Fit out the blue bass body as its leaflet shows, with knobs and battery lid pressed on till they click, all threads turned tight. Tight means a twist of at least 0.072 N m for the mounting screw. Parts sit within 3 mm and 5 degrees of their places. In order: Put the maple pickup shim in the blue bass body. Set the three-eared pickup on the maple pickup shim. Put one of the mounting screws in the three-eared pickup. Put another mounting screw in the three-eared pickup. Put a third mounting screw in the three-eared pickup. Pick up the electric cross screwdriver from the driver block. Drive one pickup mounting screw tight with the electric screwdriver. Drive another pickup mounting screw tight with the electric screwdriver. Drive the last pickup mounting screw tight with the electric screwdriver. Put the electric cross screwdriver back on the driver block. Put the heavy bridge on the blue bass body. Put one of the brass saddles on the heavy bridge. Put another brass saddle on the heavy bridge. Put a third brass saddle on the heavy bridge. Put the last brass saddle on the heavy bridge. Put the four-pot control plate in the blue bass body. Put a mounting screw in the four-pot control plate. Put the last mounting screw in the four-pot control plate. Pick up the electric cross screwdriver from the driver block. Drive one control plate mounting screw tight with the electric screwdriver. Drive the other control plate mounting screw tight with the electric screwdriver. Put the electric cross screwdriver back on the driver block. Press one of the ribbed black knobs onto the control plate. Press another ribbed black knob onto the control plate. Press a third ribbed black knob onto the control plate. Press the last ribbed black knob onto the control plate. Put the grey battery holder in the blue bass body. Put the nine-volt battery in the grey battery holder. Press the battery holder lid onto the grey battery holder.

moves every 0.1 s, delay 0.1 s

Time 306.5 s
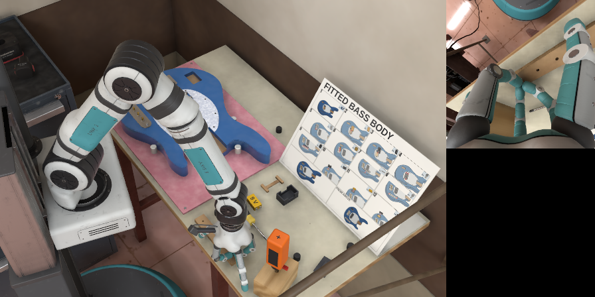C548 R497835457500600500582500558004t500491632i599468640m507508633r493508633l402468640e450682466

R499490499
R499482500
R499473501
R498461503500498500500t500502499
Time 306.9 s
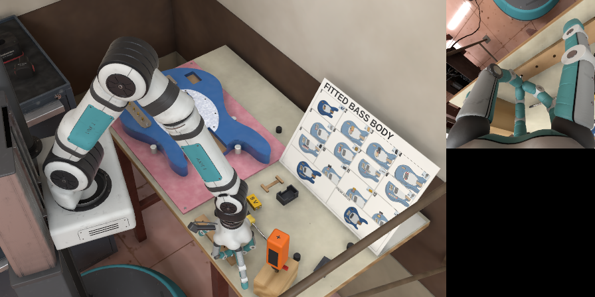C548 R497829457500600500582500558004t500491632i598468641m507508634r493508633l402468641e444678467

R495454509500496500500t500501499i501500499m498498498r502498498l498500499
R489458523500490500500i502499498
R484469536500483500500
R481482544500480500500t500502498i501500499m497497497
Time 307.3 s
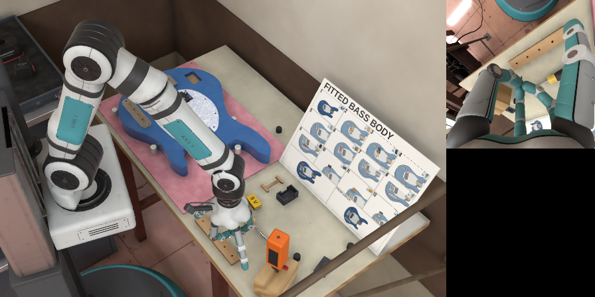C548 R494811465500600500574500567004t500491632i599468640m507508633r493507633l401468640e425671473

R479492548500478500500i500500501r503498497l501500500
R478497550501477501500i499501501
R478500550501477501500r503498498
R478501550501477500500i498501501l501500500
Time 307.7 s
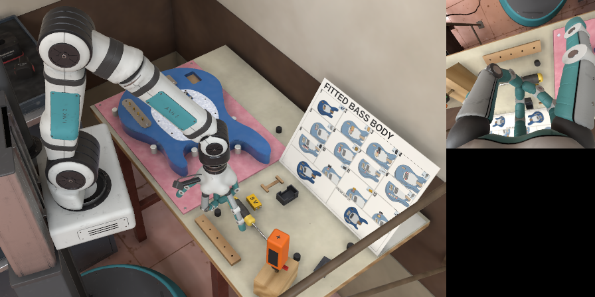C548 R485807486500600500548500588004t500491632i599468640m507508633r493507633l402468640e417669477

R478501550501477500500
R477500549501477501500
R476500548501477501500
R475501548501477500500
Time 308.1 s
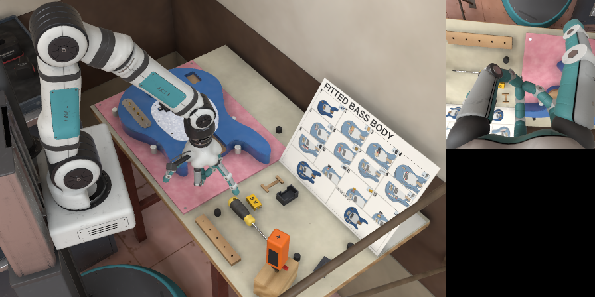C548 R475808508500600499515501599004t500491632i598468640m507508633r493507633l403468640e414669480

R474501548501477500500
R473500548501477501500
R472500547501477501500
R472501546501477501500
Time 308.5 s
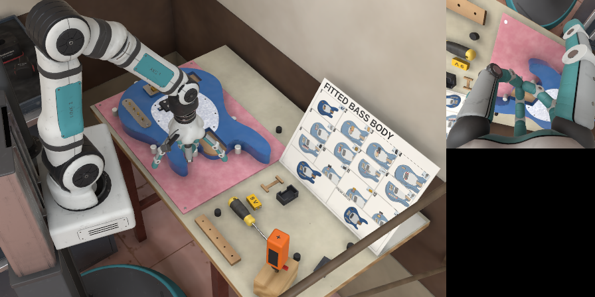C548 R463808529501600499481501598004t500491632i598468640m507508633r493507633l403468640e413669484

R471501546501477501500
R470500546501477501500
R469500545501477501500
R468500544501477501500
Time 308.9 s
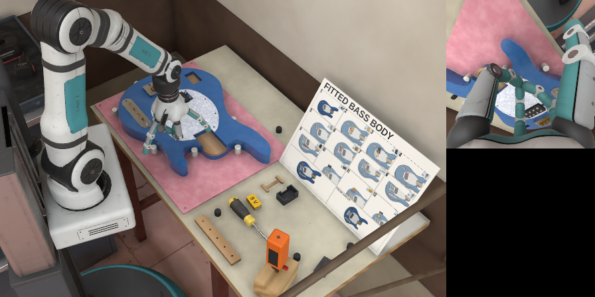C548 R451808549500600499448501586004t500491632i598468640m507508633r493507633l403468640e414671492

R467501543501477501500
R466501542501477501500
R465501542501477500500
R465500542501477500500
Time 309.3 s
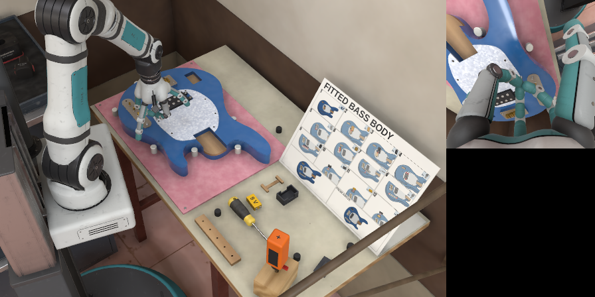C548 R434808571500600499419501559004t500491632i598468640m507508633r493507633l403468640e412673503

R465500541501477501500
R465501541501477501500
R465503541501478501500
R467508539501479501500
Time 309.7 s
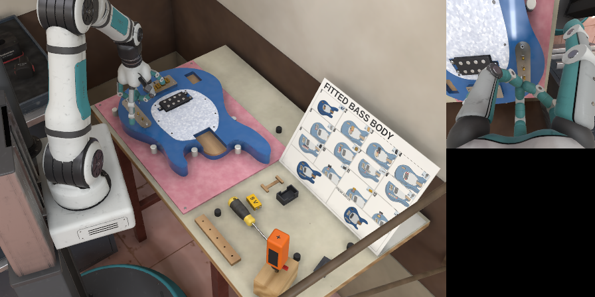C548 R421809587500600499405500532004t500491632i598468640m507508633r493507633l403468640e409678515

R470514534501481501500
R481518521501488500500
R493518508501495500500
R499511501t500502500r503498497l500500501
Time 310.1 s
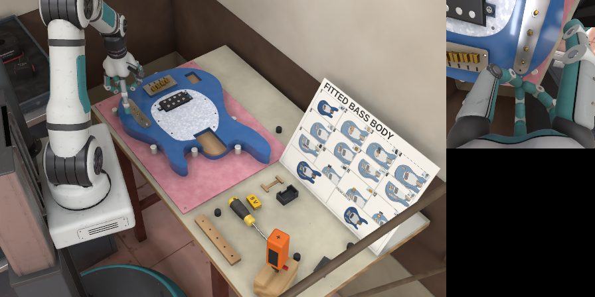C548 R410815600500600500400500509004t500491632i598468640m507508633r493507633l403468640e406684525

hold
hold
R500499498500500500500i501500500m498498498r502499498l499500500
Rt500502498i502499499r502499499l498499498
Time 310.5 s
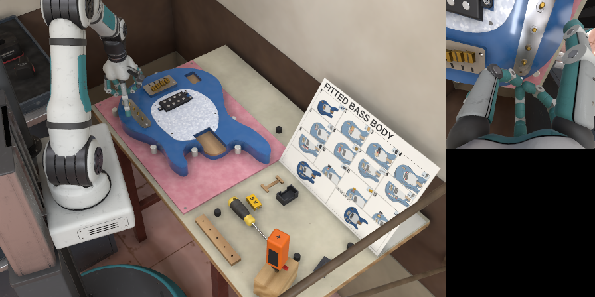C548 R410817600500600500400500508003t500491634i598468640m507507633r493507632l402468641e406684526

Rl497499498
Ri502499499
Ri502499499
hold
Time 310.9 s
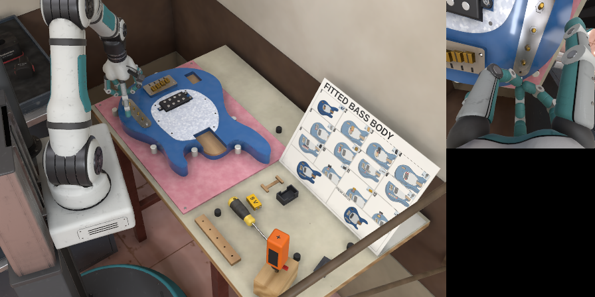C548 R410817600500600500400500508004t500491633i601467639m507507633r493507633l399467639e406684525

R500500499i501500499
R501505499i502500498
R501510499
R501511499i499500500
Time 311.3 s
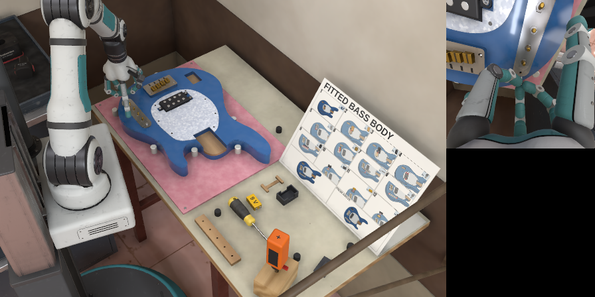C548 R410820600500600500400500508004t500491633i603467637m507507633r493507633l399467639e406685527

R501508499
R500505499
R500503499
R500503499
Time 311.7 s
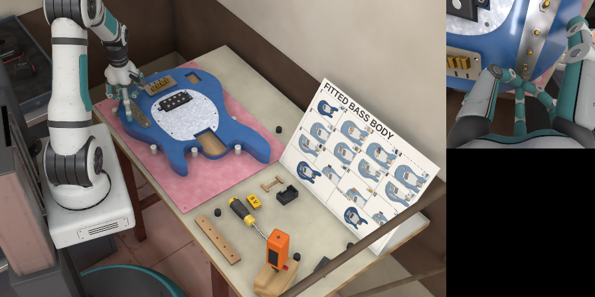C548 R410823600500600500400500508004t500491633i601467638m507507633r493507633l399467639e407687529

R500503499
hold
hold
R500499499
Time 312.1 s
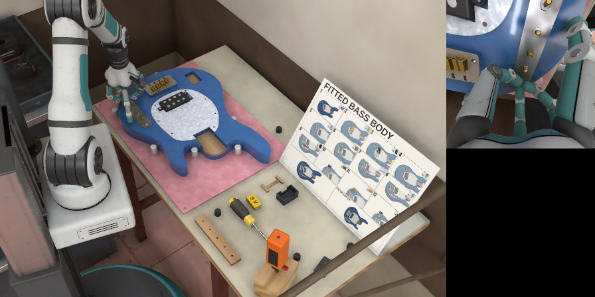C548 R411824600500600500400500508004t500491633i601467638m507507633r493507633l399467639e407687529

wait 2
Rt500501499m499499499r501499499
Rt500501500m499500500r501500500
Rt500499500m500501500r500501500
Rm501501500r499501500
Rt500497500i501500499m501502500r499502500l499500499
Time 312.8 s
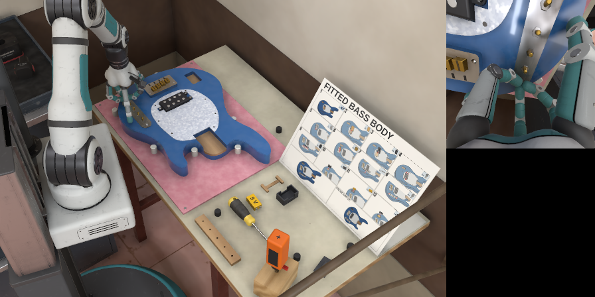C548 R411824600500600500400500508005t500490633i601467638m507508633r493508633l399467639e407687529

Rt500495500i507498495m502504500r498505500l494498495
Rt500493500i508497494m503505500r497506500l491497493
Ri507498495r498505500l491497493
Ri506498496l494498495
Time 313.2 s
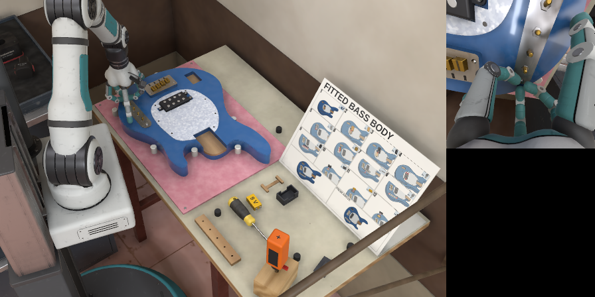C548 R411824600500600500400500508015t500485633i607465634m509512633r490512633l393465634e407687529

Ri505499496m500501500r500501500l496499497
Ri503499497
Rt500500499
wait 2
R502488496500501500500
